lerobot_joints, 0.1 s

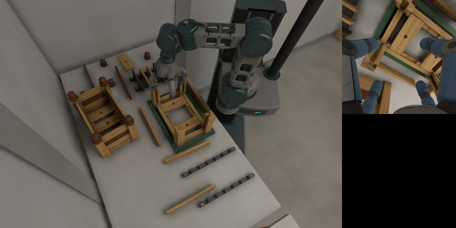R joints 28 64 -8 114 0 74 -116, 199 -362 200, 0 0 -100, 91 41 0, 101, tips 0 -59 158, 60 0 158, 0 61 158, -60 0 158. Torso joints 587. Base. Camera 809 -260 979, -51 -7 -86, -15 99 1
{"j1.pos": 28.1, "j2.pos": 63.5, "j3.pos": -8.3, "j4.pos": 113.9, "j5.pos": -0.3, "j6.pos": 74.4, "j7.pos": -115.8, "grip.pos": 63, "thumb_x.pos": 0.0, "thumb_y.pos": -58.8, "thumb_z.pos": 157.8, "index_x.pos": 60.1, "index_y.pos": 0.0, "index_z.pos": 157.6, "middle_x.pos": 0.0, "middle_y.pos": 61.2, "middle_z.pos": 157.9, "ring_x.pos": -60.5, "ring_y.pos": 0.0, "ring_z.pos": 157.8, "t1.pos": 586.9, "forward.pos": 0.0, "left.pos": 0.0, "turn_left.pos": 0.0}

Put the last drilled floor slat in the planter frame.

{"j1.pos": 35.5, "j2.pos": 62.1, "j3.pos": -1.5, "j4.pos": 106.2, "j5.pos": -0.3, "j6.pos": 75.3, "j7.pos": -116.7, "grip.pos": 60, "thumb_x.pos": 0.0, "thumb_y.pos": -56.8, "thumb_z.pos": 157.7, "index_x.pos": 57.2, "index_y.pos": 0.0, "index_z.pos": 157.6, "middle_x.pos": 0.0, "middle_y.pos": 57.2, "middle_z.pos": 157.9, "ring_x.pos": -56.5, "ring_y.pos": 0.0, "ring_z.pos": 157.8, "t1.pos": 586.9, "forward.pos": 0.0, "left.pos": 0.0, "turn_left.pos": 0.0}
